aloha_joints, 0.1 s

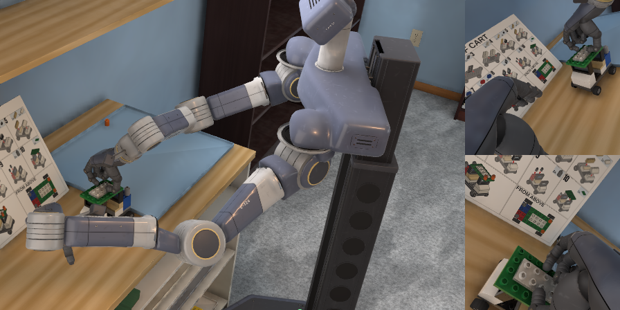R joints -14 67 -60 64 16 -105 86, 556 75 122, 2 -1 -100, 88 -47 2, 14, tips 17 26 107, 17 67 108, 7 44 71, -10 40 61, -22 40 55. L joints 42 73 -38 33 90 -101 -67, 583 337 170, -11 -34 -94, -50 83 -24, 96, tips 15 12 123, 21 -106 124, 4 -106 125, -13 -107 122, -28 -104 102. Torso joints 488. Base. Camera 258 1388 1098, -1 -85 -53, -99 -5 11
[0.728, 1.280, -0.656, 0.578, 1.576, -1.766, -1.171, 1.00, 0.015, 0.012, 0.123, 0.021, -0.106, 0.124, 0.004, -0.106, 0.125, -0.013, -0.107, 0.122, -0.028, -0.104, 0.102, -0.252, 1.175, -1.049, 1.120, 0.280, -1.825, 1.494, 0.15, 0.017, 0.026, 0.107, 0.017, 0.067, 0.108, 0.007, 0.044, 0.071, -0.010, 0.040, 0.061, -0.022, 0.040, 0.055, 0.488, 0.000, 0.000, 0.000]

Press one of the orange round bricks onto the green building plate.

[0.728, 1.280, -0.656, 0.579, 1.576, -1.766, -1.171, 1.00, 0.015, 0.012, 0.123, 0.021, -0.106, 0.124, 0.004, -0.106, 0.125, -0.013, -0.107, 0.122, -0.028, -0.104, 0.102, -0.240, 1.207, -1.061, 1.132, 0.314, -1.845, 1.492, 0.15, 0.017, 0.026, 0.107, 0.017, 0.067, 0.108, 0.007, 0.044, 0.074, -0.010, 0.040, 0.065, -0.022, 0.040, 0.058, 0.488, 0.000, 0.000, 0.000]
